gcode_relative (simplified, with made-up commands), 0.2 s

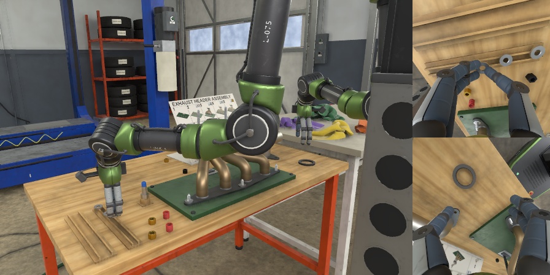R 402 -365 132, 0 0 -100, -77 64 0, 100, tips 0 -59 145, 12 58 147, -12 58 146. L 454 423 50, 0 0 -100, 96 -26 0, 7, tips 0 14 145, 12 -9 147, -12 -9 147. Base. Camera -311 693 453, 76 -60 -25, -62 -78 -1

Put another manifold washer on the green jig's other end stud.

T1 G91 G1 X0.0 Y0.0 Z0.0 A0.0 B0.0 C0.0 S100.3
T2 G91 G1 X0.2 Y0.3 Z1.1 A0.0 B0.0 C0.0 S0.0
